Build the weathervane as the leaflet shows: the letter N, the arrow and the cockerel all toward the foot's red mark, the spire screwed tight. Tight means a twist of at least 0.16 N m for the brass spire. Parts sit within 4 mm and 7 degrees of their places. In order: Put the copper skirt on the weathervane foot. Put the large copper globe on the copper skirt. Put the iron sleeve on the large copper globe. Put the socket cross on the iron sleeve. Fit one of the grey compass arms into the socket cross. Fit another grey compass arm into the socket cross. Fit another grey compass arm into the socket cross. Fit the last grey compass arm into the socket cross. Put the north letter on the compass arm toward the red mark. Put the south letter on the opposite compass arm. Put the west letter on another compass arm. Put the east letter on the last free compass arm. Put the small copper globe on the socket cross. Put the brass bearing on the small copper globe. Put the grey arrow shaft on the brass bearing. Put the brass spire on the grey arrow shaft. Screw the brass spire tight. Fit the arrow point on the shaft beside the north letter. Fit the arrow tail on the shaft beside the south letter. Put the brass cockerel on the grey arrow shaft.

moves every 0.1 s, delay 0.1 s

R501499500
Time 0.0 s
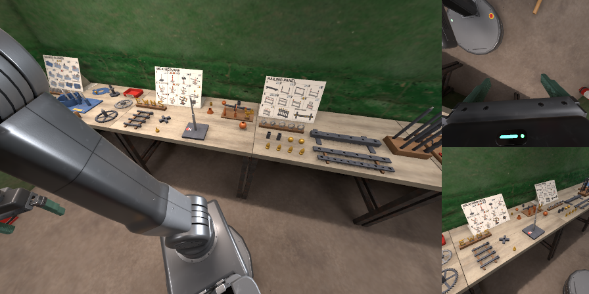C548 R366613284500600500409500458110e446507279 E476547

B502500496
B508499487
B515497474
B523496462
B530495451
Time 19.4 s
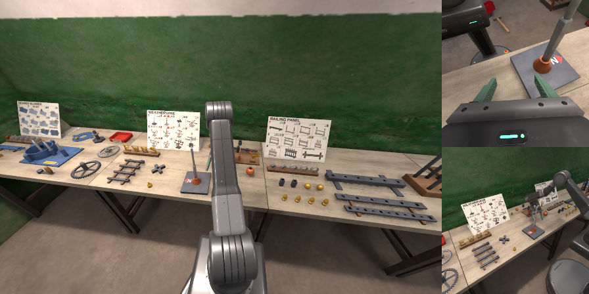C538 R491661401473567431407500536082e499556376 E507538

R534499506500470500500
R534500507500470500500
R534500508500470499500
R534500508500470499500
R534500508500469500500
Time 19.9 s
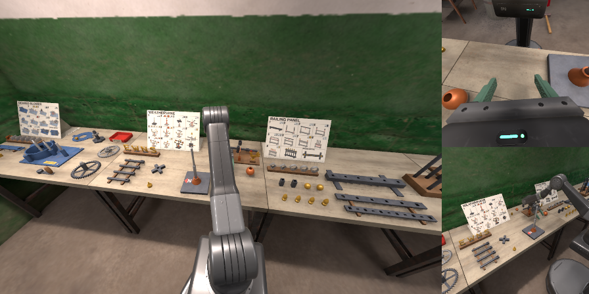C538 R510661405513567427402499482082e496561378 E507538

R534500509500469500500
R534500510501470500500
R533500510501470500500
R532499511501470500500
R530499511500471500500
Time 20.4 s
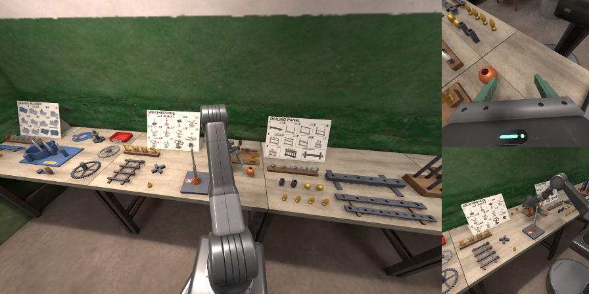C538 R528661411550567445426499432082e495558377 E507538

R528500510500473499500
R524500509501477500500
R519500507501481500500
R514500505501486500500
R509500503500490500500
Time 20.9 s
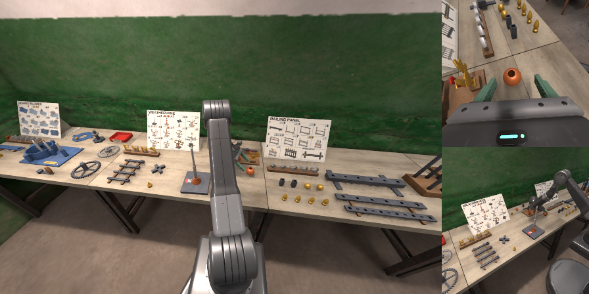C538 R542661417569567473464500407082e497552373 E507538

R505499502500494500500
R502499501
hold
hold
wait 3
R502502498
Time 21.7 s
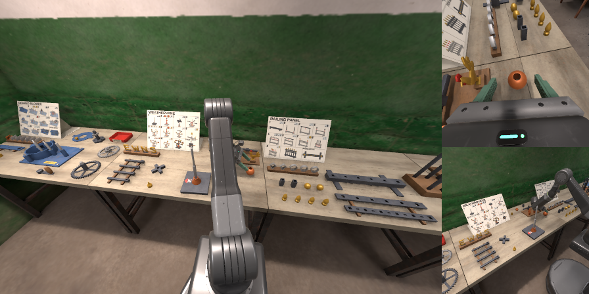C538 R545661418571567480473500404082e499551372 E507538

R503505498
R504509497
R506513497
R508517496
R509519495
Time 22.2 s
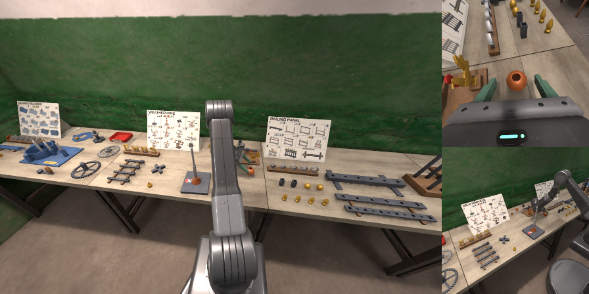C538 R547666417571567480473500404082e500553374 E507538

R508518495
R507517496
R505512497
R503507498
hold
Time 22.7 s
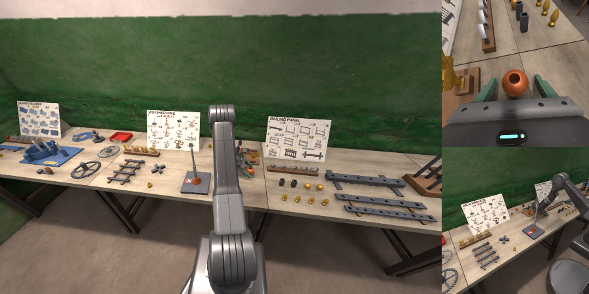C538 R551675416571567480473500404082e502559378 E507538

R501499499
R500499499500500500460
R500499499500500500460
R500499499500500500460
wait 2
R500500500500500500474
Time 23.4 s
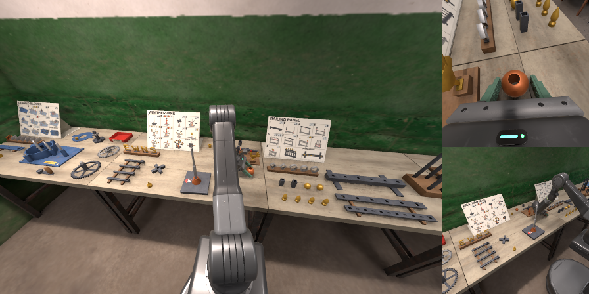C538 R551675415571567480473500404055e502559378 E507538

hold
hold
R500500499
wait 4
R500497499
R500494499
R500487499
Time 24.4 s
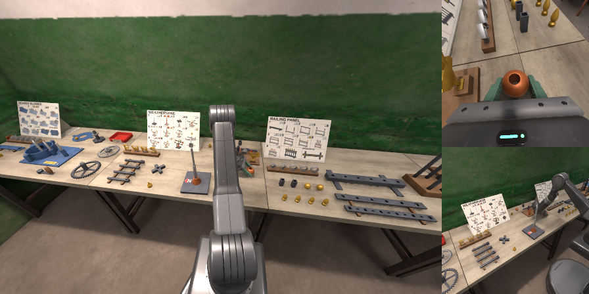C538 R551674415571567480473500404054e502559378 E507538

R499481499
R493472498500499500500
R486464496500497500500
R478457494500496500500
R472453493500495500500
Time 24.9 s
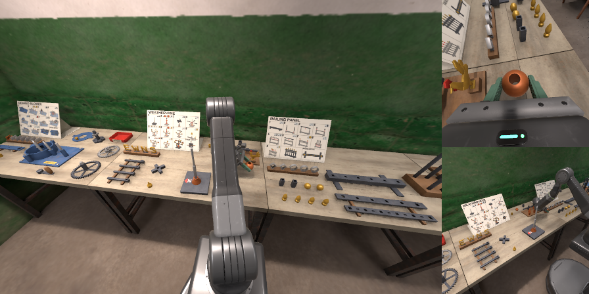C538 R547660414572567482476500403054e500550372 E507538

R469450493500495500500
R469450493500495499500
R469450492500495499500
R469450492500495500500
R469450493500495500500
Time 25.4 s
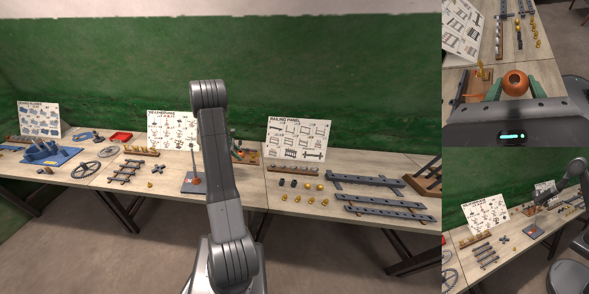C538 R530633411574567490486500401054e492532354 E507538

R469450493500495500500
R469450493500495500500
R469450492500495500500
R468453492499495500500
R467458492500495500500
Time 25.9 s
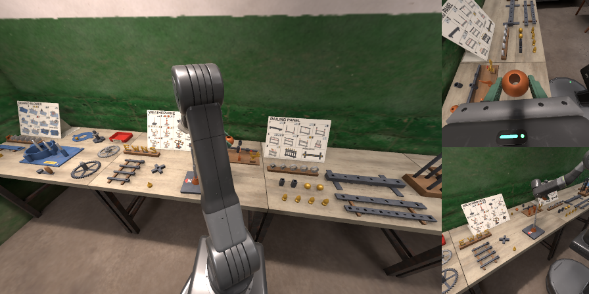C538 R514609407574567497495500400054e488520335 E507538

R463467491500495500500
R459475490500495500500
R455487489500495500500
R452496488500495500500
R449504488500495500500
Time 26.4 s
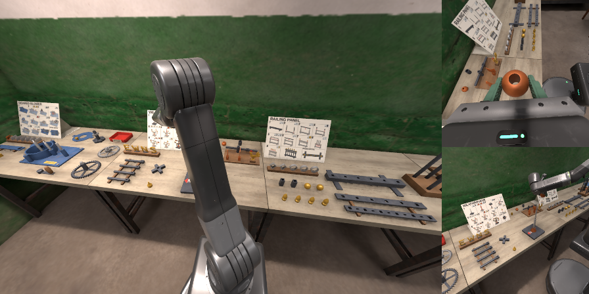C538 R489593402574567505507500400054e483516324 E507538

R447510488500495500500
R448513488500495500500
R452512488500495500500
R459511490500496501500
R467509492500497501500
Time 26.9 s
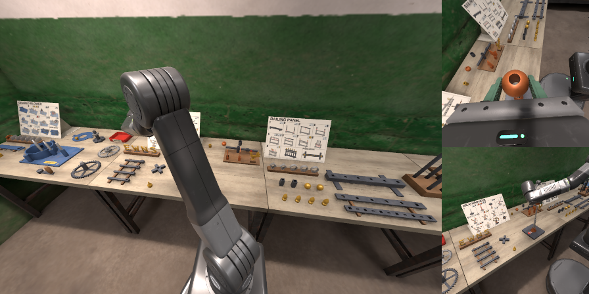C538 R461598396574566512516500401054e470520323 E507538

R476506494500498500500
R484504495500498500500
R492502497
R497501499
R499500499
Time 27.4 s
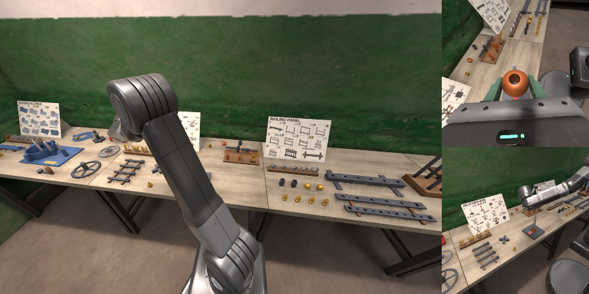C538 R451601393573567515519500402054e464523323 E507538

hold
hold
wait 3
R502499500
hold
hold
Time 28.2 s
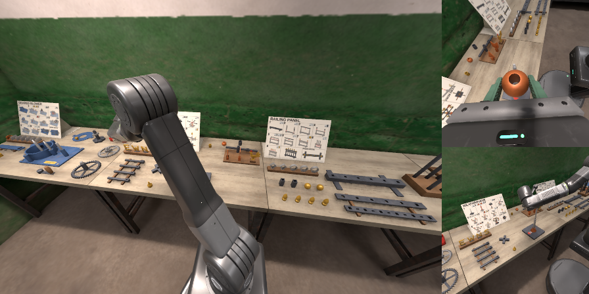C538 R451601393573567515519500402054e463523323 E507538

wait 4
R504499500
R508499501
R514499502
R519499503
R524499504
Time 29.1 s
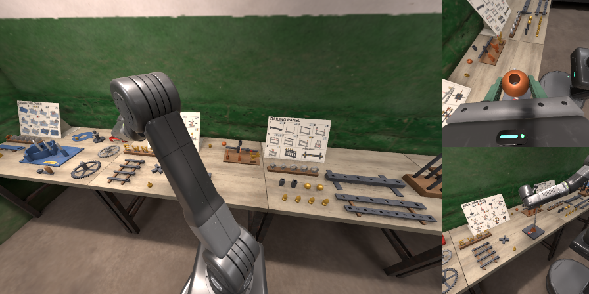C538 R454601394573567515520500402054e465522323 E507538

R526500505500500501500
R524502504
R519506503
R510515501
R503524499
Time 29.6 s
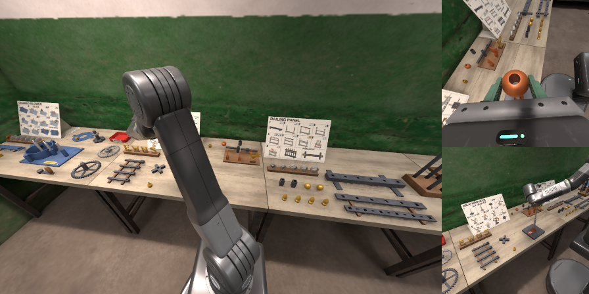C538 R467603397572568514519500402054e471520323 E507538

R501533499
R501539499
R501543499
R500543499
R501538499
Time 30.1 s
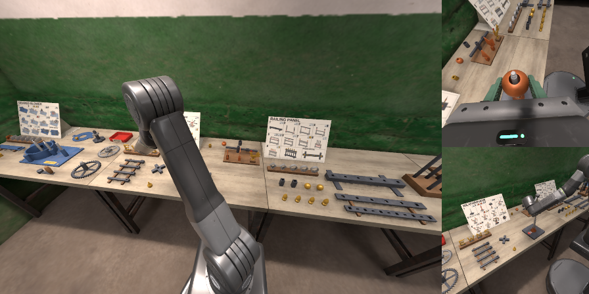C538 R467624397573567514519500402054e465525330 E507538

R501532499
R501526499
R500524499
R500529499
R500536499
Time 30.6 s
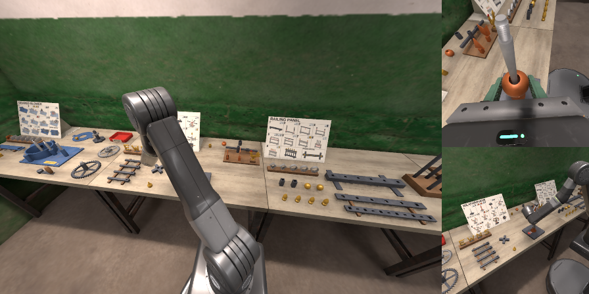C538 R467641397573567514519500402054e458533336 E507538

R501537499
R501533499
R501525499
R501518499
R501510499
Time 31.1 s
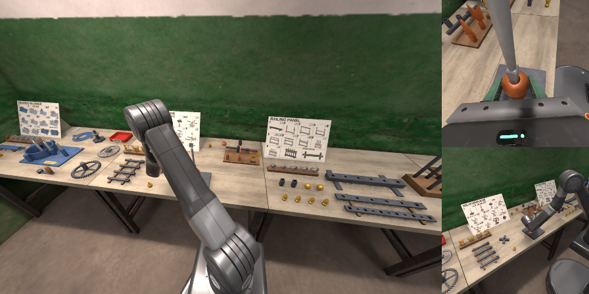C538 R467659397573567514519500402054e451544344 E507538

R500504499
R500500499
hold
hold
R501500499500500500518
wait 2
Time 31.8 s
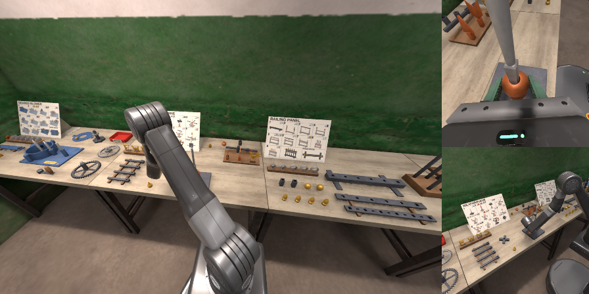C538 R467661397573567514519500402054e450546345 E507538

hold
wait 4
R498496499
R494493498
R488487497
R485480496500500500485
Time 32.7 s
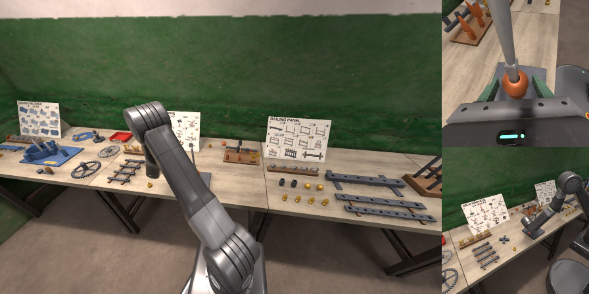C538 R466660397573567514519500402072e450545344 E507538

R489468495
R496458495
R504449496
R511444496
R515443497
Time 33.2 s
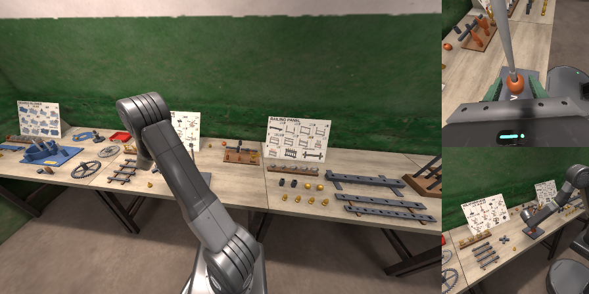C538 R461641395572568515520500402057e455535335 E507538

R516446500
R519454507500499500500
R522462514
R526472522500499499500
R530480530500498499500
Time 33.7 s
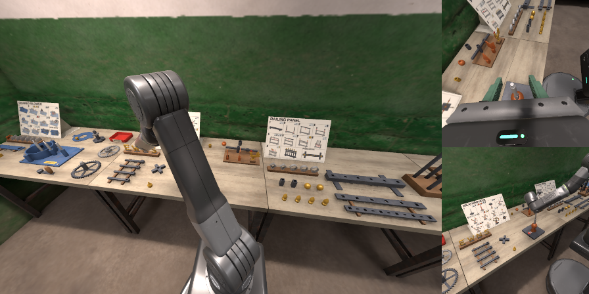C538 R471614398572568515521500402057e470522327 E507538

R534489537500497500500
R537495543500496500500
R538499546500496499500
R538500546501496499500
R538500546501496500500
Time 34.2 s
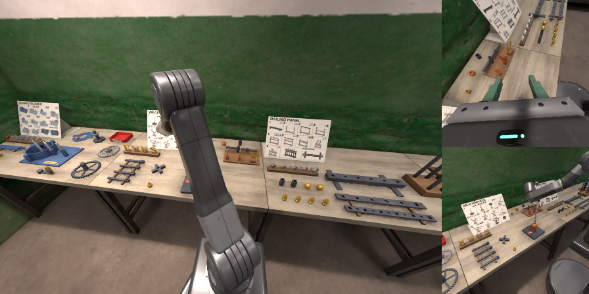C538 R489609419571568518525499403057e478523336 E507538

R538500546501496500500
R538500546501496500500
R538500546501496500500
R537502546501496500500
R535506545501496500500
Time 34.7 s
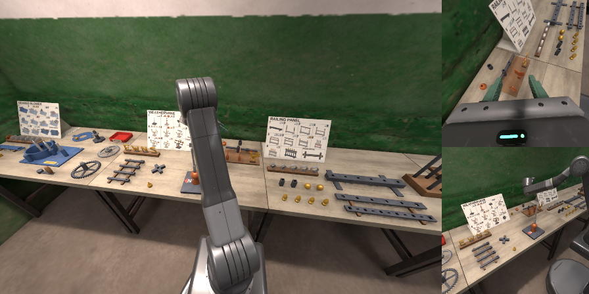C538 R509609444570568523532499405057e486530350 E507538

R531513542501496500500
R527520539501496500500
R523529537501496500500
R520536534501496500500
R516543532501496499500
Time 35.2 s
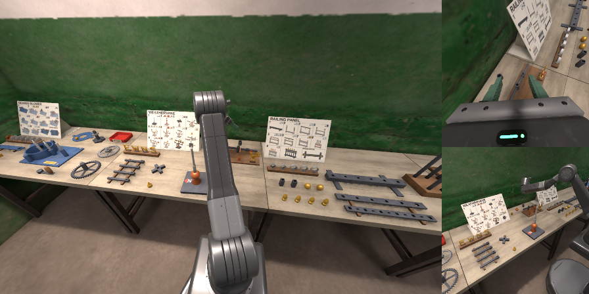C538 R525618467568568528538500407057e492545366 E507538

R513548530500496500500
R512552529500496500500
R512551528501496500500
R511549527501496500500
R511545525501496500500
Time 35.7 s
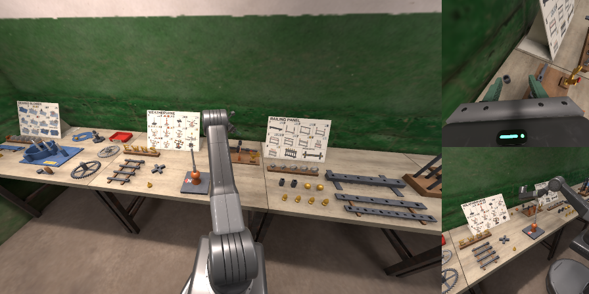C538 R533643484567567532544499410057e496567381 E507538

R508539521501497500500
R507532517501498500500
R505523513501498500500
R503515509
R501508504500499500500
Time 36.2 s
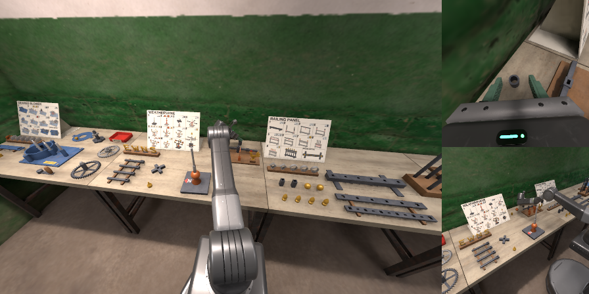C538 R538662494566567535547499412057e498589389 E507538

R501504501
hold
R500500499
hold
hold
hold
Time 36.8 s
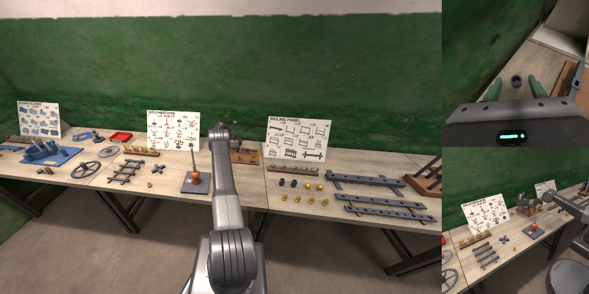C538 R539665497565567536548500413057e499593390 E507538

hold
R499499498
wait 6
R501501499
R503504500
R505510501
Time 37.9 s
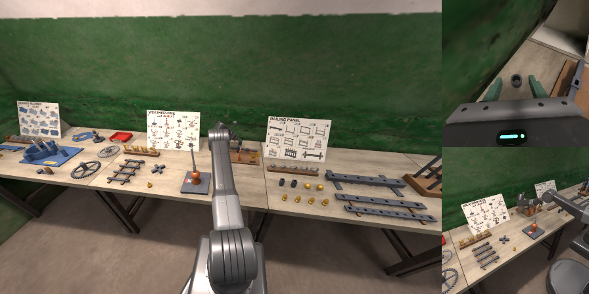C538 R538665496565567536548500413057e498593390 E507538

R506515502
R507517502501499501500
R508518502
R506512502
R503508500
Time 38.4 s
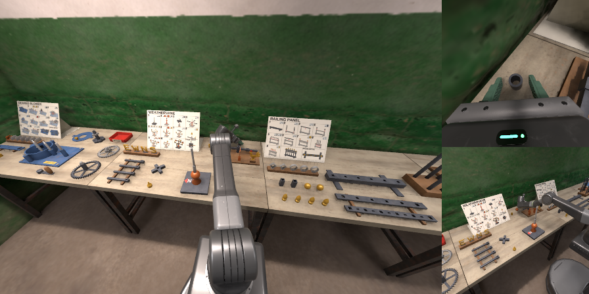C538 R542674498564567537549500413057e500601392 E507538

hold
R501500499
hold
R501499499500500500460
R500499498500500500460
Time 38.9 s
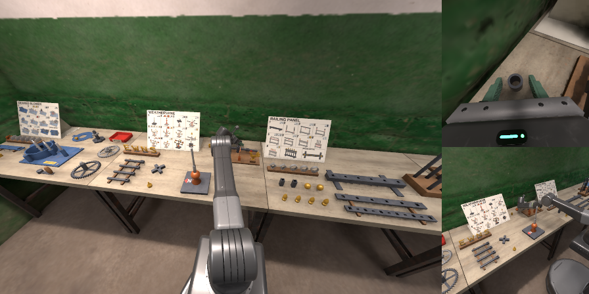C538 R542676498564567537549501413057e501603392 E507538

R500499499500500500460
R500499499
hold
R500499499500500500471
R500499499
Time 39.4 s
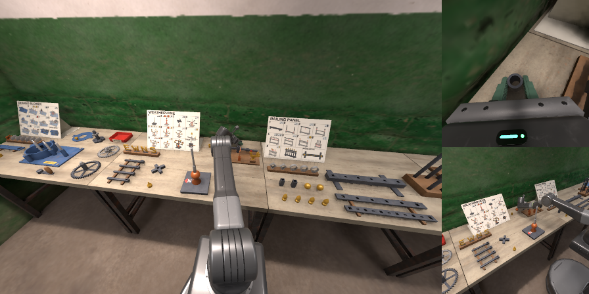C538 R542676498564567537549500413028e501603392 E507538

hold
hold
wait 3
R500496499
R500492499
R500486498
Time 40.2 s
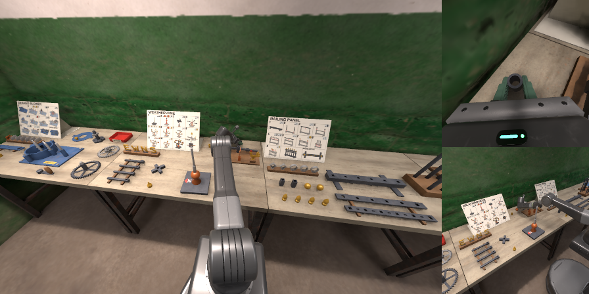C538 R542676498564567536549500413028e501603392 E507538

R499481496
R493475489
R485471480
R477466471500501500500
R471465464
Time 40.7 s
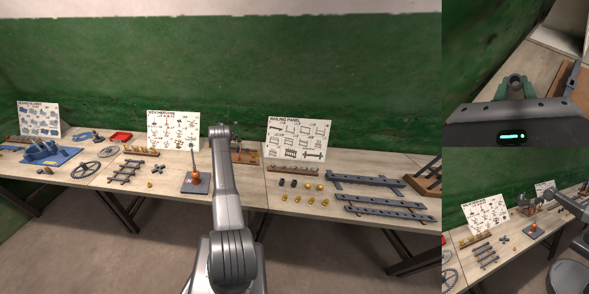C538 R538663492564567537549500413028e499588389 E507538

R468465460500501500500
R468465459
R468466460
R468465460
R469465460499502500500
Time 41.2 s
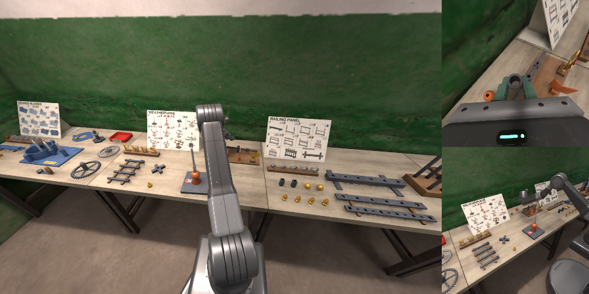C538 R520644471565567537549501413028e491558376 E507538

R469465460
R468466460
R468465459500501501500
R468465460
R468465460500501500500
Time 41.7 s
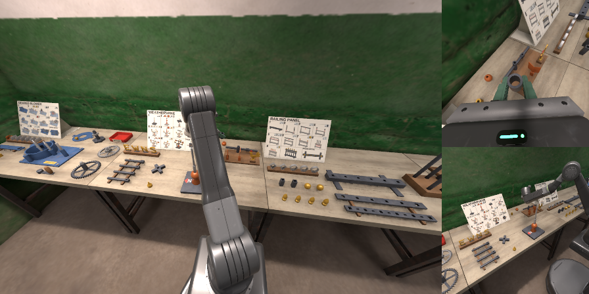C538 R505628452565567536547501412028e483537357 E507538

R468465460
R468465460499502500500
R468465460
R468465460
R468465460
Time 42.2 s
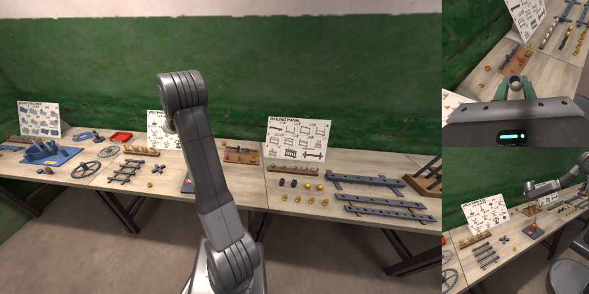C538 R485607428565567534546501411028e479524337 E507538

R468466460500501500500
R468472460
R468481460
R470495462499501500500
R471508465
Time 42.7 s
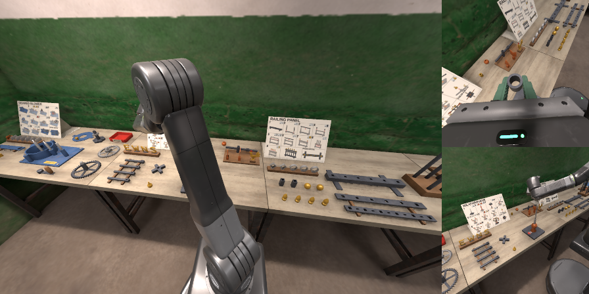C538 R470593409566567534546501411028e478516320 E507538

R475515470
R480517475500501501500
R485513482500501501500
R490509487
R495505492
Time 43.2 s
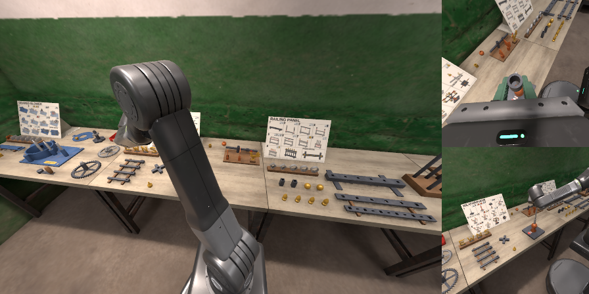C538 R457600393566567533544501410028e472516315 E507538

R498502496
hold
hold
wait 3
R502500500
hold
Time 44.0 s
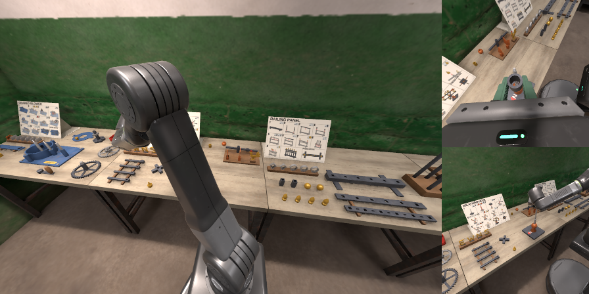C538 R456602392566568533544501410028e471517315 E507538

hold
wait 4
R503499501
R507499503
R512499506
R517500508
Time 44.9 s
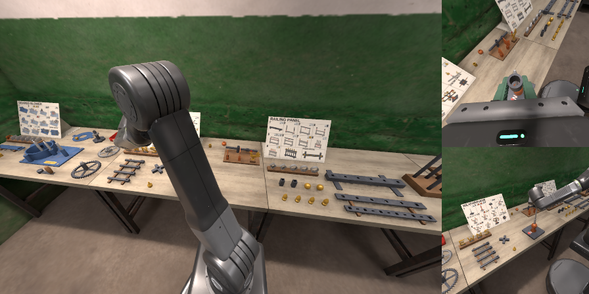C538 R457602393566568533544501410028e472516315 E507538

R520501509
R520502509500500499500
R514507506
R507514503500500500500
R503524501
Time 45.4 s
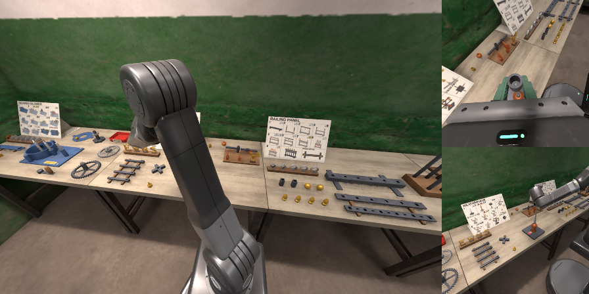C538 R466605397566567533544500410028e475516317 E507538

R502532500
R501538499
R501540499
R501541499
R501539499
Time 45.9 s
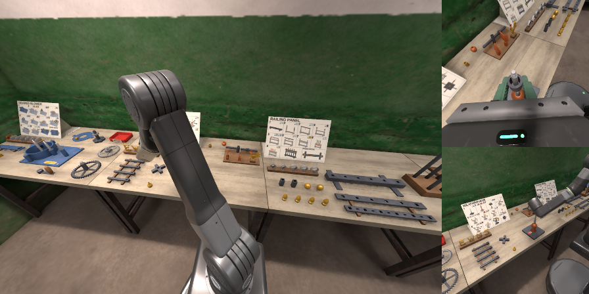C538 R466624398567567533544500410028e468522324 E507538

R501531499
R501523499
R501518499
R501515499
R501515500
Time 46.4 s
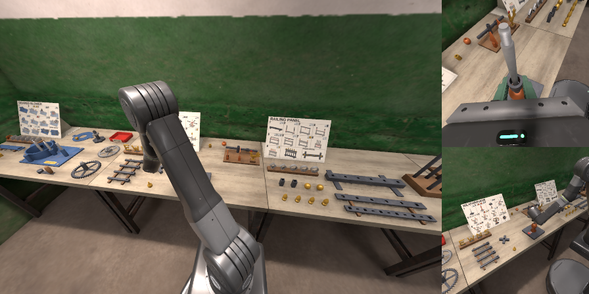C538 R466639398566567533544500410028e461529331 E507538

R501516499
R501516499
R501514500
R501511500
R501508500
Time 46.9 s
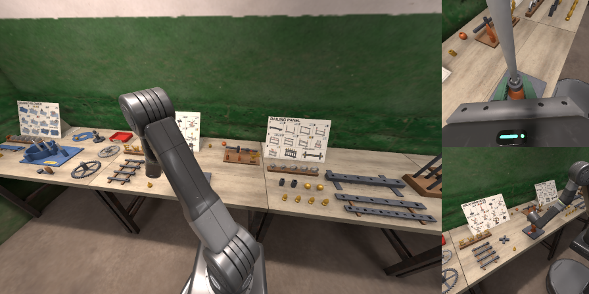C538 R466648398566567533544500410028e457533335 E507538

R501504499
R501501499
R501500499
hold
hold
R501500500500500500519
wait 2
